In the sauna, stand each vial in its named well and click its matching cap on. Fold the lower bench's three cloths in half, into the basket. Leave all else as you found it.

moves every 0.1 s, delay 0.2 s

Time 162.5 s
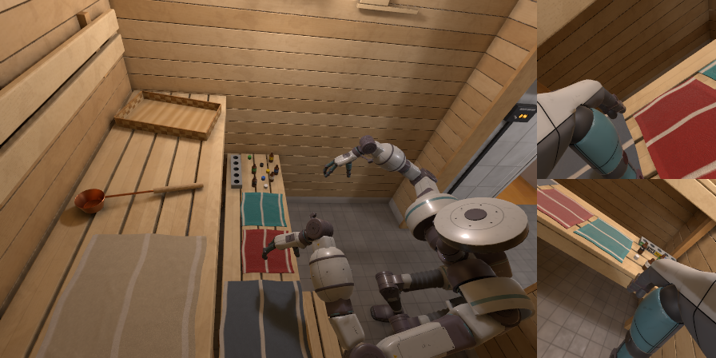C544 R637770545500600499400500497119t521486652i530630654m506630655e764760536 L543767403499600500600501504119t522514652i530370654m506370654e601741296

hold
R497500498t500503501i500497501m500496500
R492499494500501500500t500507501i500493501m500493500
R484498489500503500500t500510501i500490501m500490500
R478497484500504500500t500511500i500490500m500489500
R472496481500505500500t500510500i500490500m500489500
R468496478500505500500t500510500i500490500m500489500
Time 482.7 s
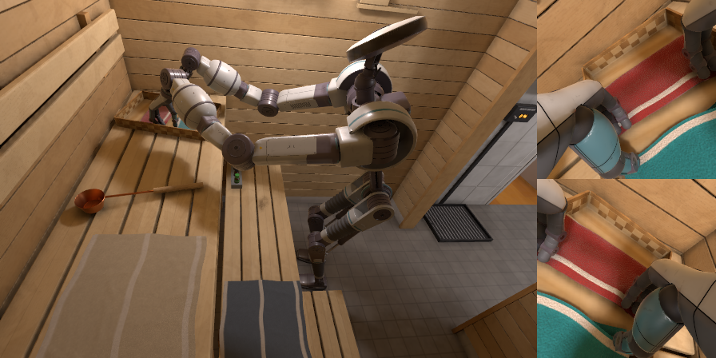C544 R405690570519598498403519511042t521526653i530589655m505590654e522681580 L400691524520598498597480489043t521474654i530410655m505410655e492658441

R503482500m501500500 L504481500i500501500m500501500
R505479500i500499500m500499500 L506480499
R505481500 L505481499
R503488500 L503488500
hold
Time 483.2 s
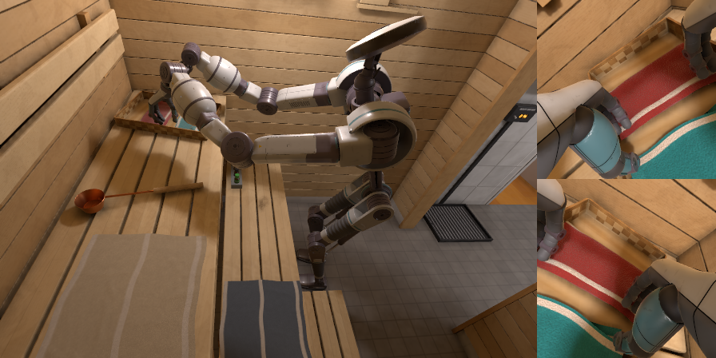C544 R406682570519598498403519511043t521526653i530591655m506590655e520678580 L401682524520598498597480489043t521474654i530410655m506410655e491655440

Ri500499500
hold
R500499500t500499500i500501500m500501500 L500499500t500501500i500499500m500499500
R503495499500500501500t500495500i500505500m500505500 L503494497500500502500t500504500i500495500m500495500
R506489499500500504500t500492500i500508500m500508500 L505489494501500504500t500508500i500492500m500492500e500501485
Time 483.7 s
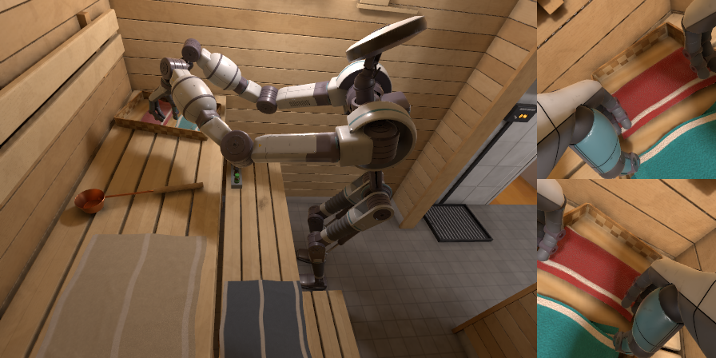C544 R406680570520598498403520511042t521526653i530589655m506590655e520677580 L402680524520598498597480489043t521474654i530411655m506411655e491654440

R510482499499500507500t500489500i500510500m500510500 L509482490502500507500t500510500i500490500m500490500e500503475
R514475498499500509500t500489500i500511500m500511500 L512476486503500508500t500511500i500489500m500489500
R519473494498499510500t500489500i500511500m500511500 L515473482504501509500t500512500i500489500m500489500
R522472490498498511500t500489500i500511500m500511500 L515473479504504509500t500512500i500489500m500489500
R523481484498495508500t500490500i500510500m500510500 L514479476503509507500t500511500i500490500m500490500
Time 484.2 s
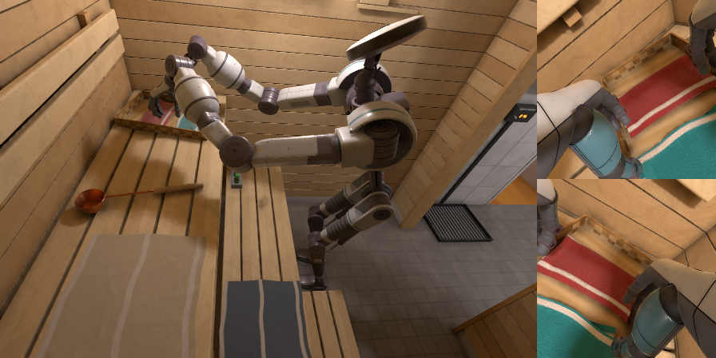C544 R411672569509600497401509511068t521514653i530603655m505603655e524682584 L405672519510600501599491488068t521486654i530397655m505397655e491657428

R523488478498493505500 L512487475502514504500
R522494474498491504500 L510494473502516502500
R522495473498490503500 L509495473502517501500
R523496473498490503500 L510494473502517501500e508503466
R524495473498490503500 L511493474502516501500
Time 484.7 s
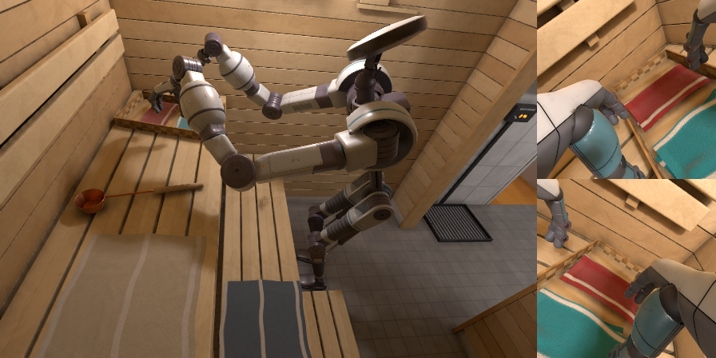C544 R422664559496600494400496500091t521502653i530614655m505614655e530690584 L411663507500600505595502469092t521499654i530386655m505386655e494661409

R524496473497491503500i500500499 L511494474502516501500
R523495474497491503500 L510495474501517501500
R522496473498490504500 L509495473501517501500
R522497472498490504500 L509495473502516501500
R522498472498490503500 L508496473502516501500
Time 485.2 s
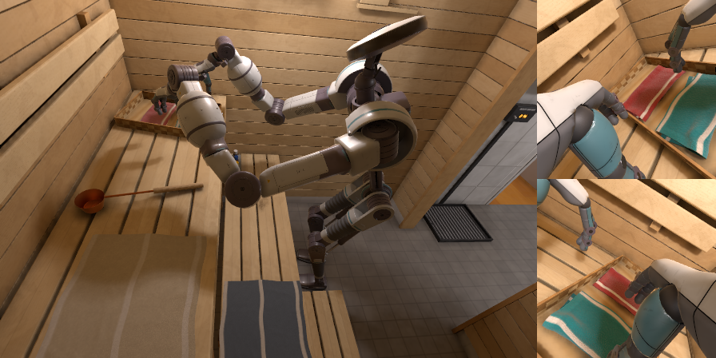C544 R434661545490599489402488484091t521502653i530614654m505614655e534697582 L417660494498600507581506442093t521499654i530386655m505386655e499663393

R521497472498490503500 L508496473502516502500
R520497471499490503500 L507497473501517502500
R520498470500490504500 L507497473500516502500
R519499469502490504500 L506497473499516503500
R519500468504489503500 L506499474499516504500
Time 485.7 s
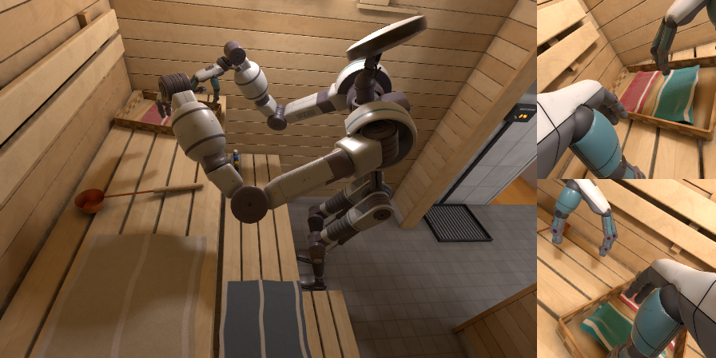C544 R444659530485598485408481467092t521502653i530614654m505614655e537703578 L421658480497599510561510421093t521499654i530386655m505386655e504664382

R518499468505488503500 L506500473498516504500
R517499467505488504500 L506500473498516504500
R517501467505489504500 L505500473498515504500
R517502466505489504500 L504500474498515504500e506496486
R517501467505489504500 L504500473498516504500e506495487
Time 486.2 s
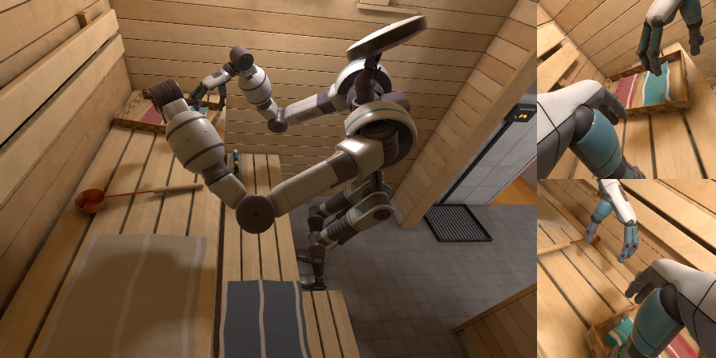C544 R453659514480597490418477448092t521502653i530614654m505614655e537704575 L424658466492599509535512407093t521499654i530386655m505386655e508665374

R517501467505489504500 L504501472498516504500
R516501466505489504500 L504500472498516504500
R516503466505488503500 L504501473498516504500
R516502466505488503500 L504501473498515504500
R516501467504489504500e493493498 L504501473498515504500
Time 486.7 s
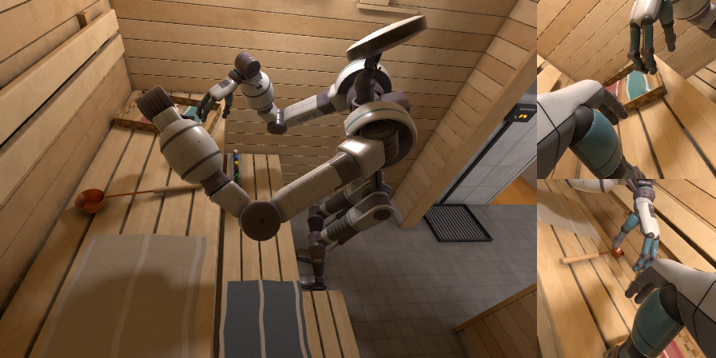C544 R461660497474596495431478431092t521502653i530614654m505614655e534704570 L426658452486599509507510401093t521499654i530386655m505386655e511663368

R517501467504489504500e492488506 L504501473498516505500
R517501467505489504500e491489502 L504501473498516505500
R517502467505488504500 L504501473498515504500
R516501467504488504500e490490496 L504501473498515504500
R514501471504490503500e489484505 L503501475498514504500
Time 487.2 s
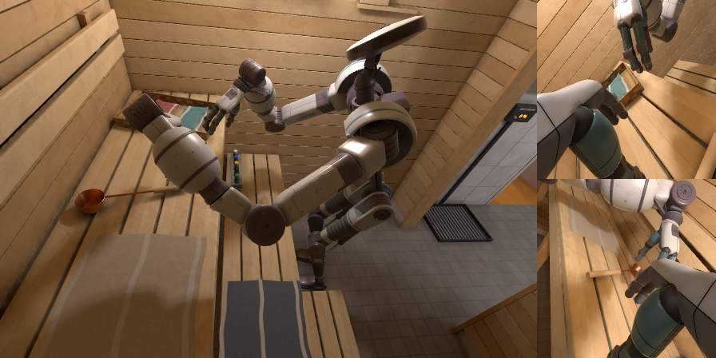C544 R469660480467595499448481417092t521502653i530614654m505614655e530699569 L428658438480597511478507403093t521499654i530386655m505386655e514661364

R512501477503492503500e490485503 L503500480498511503500
R509501483502494502500 L502500487498508502500
R506501489501496501500 L501501491498505501500
R503500494 L500500495499503501500
R501500498500499500500 L500500498
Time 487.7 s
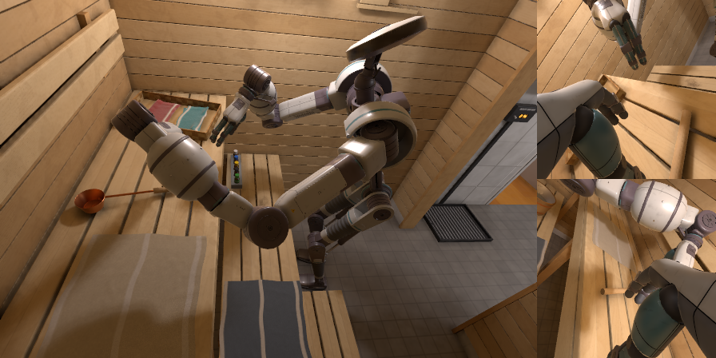C544 R475661467462593500462484409092t521502653i530614654m505614655e526694568 L429658428477596513459502409093t521499654i530386655m505386655e514660362

hold
hold
Le501496498
Le503488491
Le505479485
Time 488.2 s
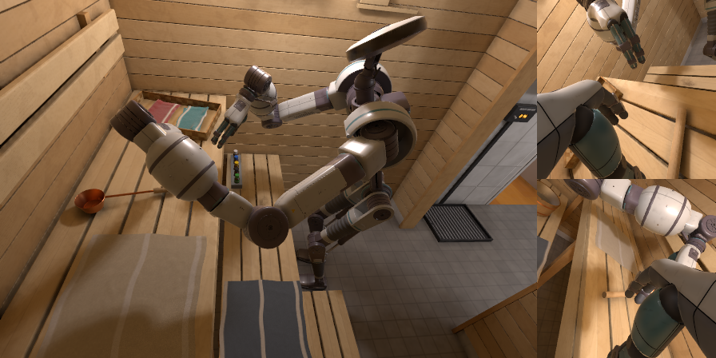C544 R476661466462593499463484408092t521502653i530614654m505614655e526694568 L429658427476596513457502410093t521499654i530386655m505386655e515659361

Le506476483
L500499500e506474484
Le506474485
Le506475487
Le506475488
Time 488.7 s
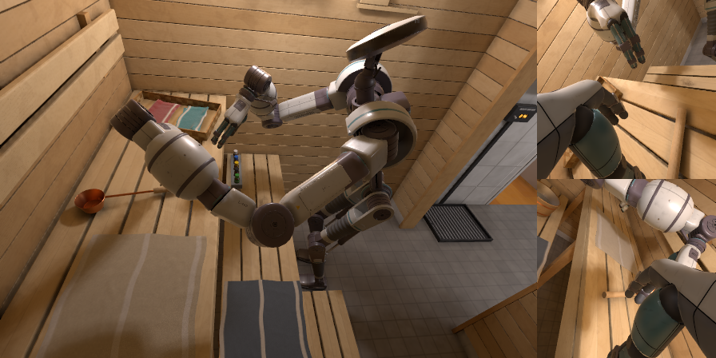C544 R476661466462593499463484408092t521502653i530614654m505614655e526694568 L429658427476596513457501410093t521499654i530386655m505386655e517647354

Le505475490
Le504475491
Le504475492
Le504476493
Le505476494
